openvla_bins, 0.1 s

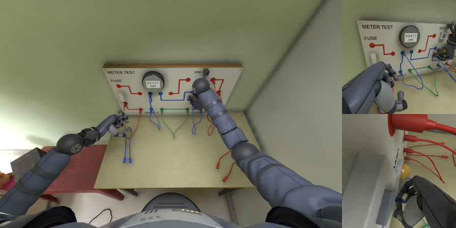R 119 -73 752, -49 5 87, 80 44 42, 1, tips 16 34 106, 19 56 109, 6 45 63, -11 43 56, -22 42 51. L -202 61 596, 65 30 70, 3 91 -41, 17, tips 17 -24 107, 17 -69 108, 6 -43 74, -10 -40 66, -21 -39 60. Base. Head 0 52. Camera 694, 0 -62 -78

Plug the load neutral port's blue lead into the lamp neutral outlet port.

129 129 126 128 128 128 11 128 126 128 127 129 128 128 128 128 128 128 128 128 128 128 127 132 129 123 118 123 45 128 128 128 128 128 128 128 128 128 128 128 128 128 128 128 128 128 128 128 128
